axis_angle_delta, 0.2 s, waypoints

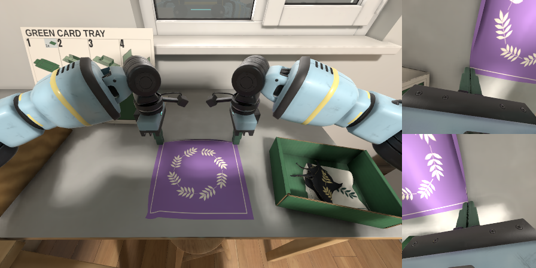R 566 -112 793, -1 0 -100, 100 0 -1, 2. L 564 130 793, -1 0 -100, -100 0 1, 0. Base. Head 0 46. Camera 240 0 1153, 70 0 -72, 0 -100 0

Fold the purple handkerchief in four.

right position: 0.1 0.0 0.2; rotation: -0.83 0.56 -0.02 0.3; gripper: 0.0
left position: 0.1 0.0 0.2; gripper: 0.0
base: 0.0 0.0 0.0
